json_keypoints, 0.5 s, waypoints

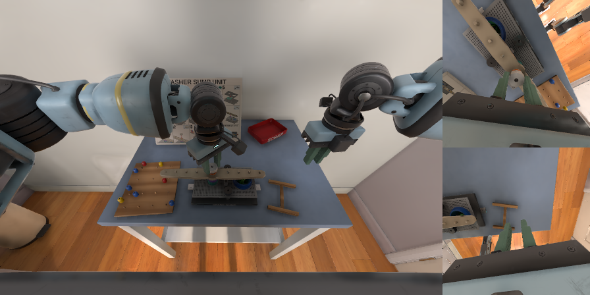R 447 -262 162, 0 0 -100, 11 -99 0, 21. L 448 29 126, 0 0 -100, -66 75 0, 30. Base. Head 0 46. Camera 178 1 489, 69 0 -72, 0 -100 0
{"right": {"points": [447.4, -261.7, 282.3, 444.9, -241.5, 162.3, 449.4, -281.8, 162.2]}, "left": {"points": [448.2, 28.9, 245.8, 431.6, 47.5, 125.8, 464.3, 10.2, 125.8]}, "base": [0.0, 0.0, 0.000], "head": [0.001, 0.803]}

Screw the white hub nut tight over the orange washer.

{"right": {"points": [447.1, -262.2, 282.1, 444.7, -241.9, 162.1, 449.1, -282.3, 162.1]}, "left": {"points": [448.1, 27.4, 247.7, 455.2, 50.0, 127.8, 440.9, 5.2, 127.7]}, "base": [0.0, -0.1, 0.000], "head": [0.000, 0.802]}
